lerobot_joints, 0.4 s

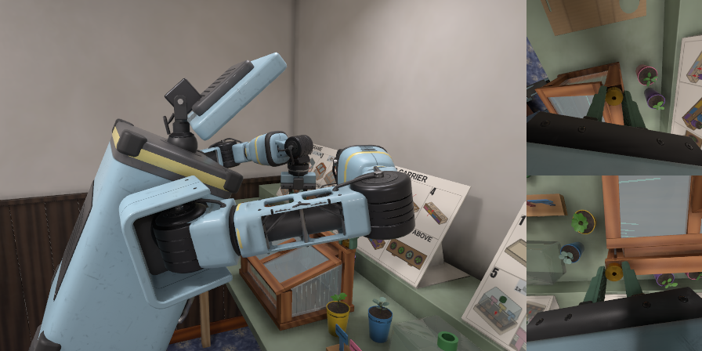R joints 127 30 -94 98 -79 91 -120, 498 -119 198, 0 0 -100, -15 99 0, 27. L joints 118 36 -81 100 -86 100 128, 504 168 200, 0 0 -100, 90 -44 0, 27. Torso joints 421. Base. Camera -56 -852 580, 38 90 -22, 92 -40 0
{"right_j1.pos": 127.4, "right_j2.pos": 30.0, "right_j3.pos": -93.8, "right_j4.pos": 98.5, "right_j5.pos": -79.1, "right_j6.pos": 90.9, "right_j7.pos": -120.4, "right_grip.pos": 24, "left_j1.pos": 117.6, "left_j2.pos": 36.4, "left_j3.pos": -80.6, "left_j4.pos": 99.6, "left_j5.pos": -86.1, "left_j6.pos": 100.5, "left_j7.pos": 127.6, "left_grip.pos": 24, "t1.pos": 420.8, "forward.pos": 0.0, "left.pos": 0.0, "turn_left.pos": 0.0}

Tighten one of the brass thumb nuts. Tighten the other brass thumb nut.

{"right_j1.pos": 129.4, "right_j2.pos": 29.8, "right_j3.pos": -96.7, "right_j4.pos": 98.5, "right_j5.pos": -77.6, "right_j6.pos": 88.7, "right_j7.pos": -76.8, "right_grip.pos": 0, "left_j1.pos": 116.4, "left_j2.pos": 36.4, "left_j3.pos": -79.4, "left_j4.pos": 99.9, "left_j5.pos": -86.9, "left_j6.pos": 101.2, "left_j7.pos": 83.4, "left_grip.pos": 0, "t1.pos": 421.8, "forward.pos": 0.0, "left.pos": -0.1, "turn_left.pos": 0.0}
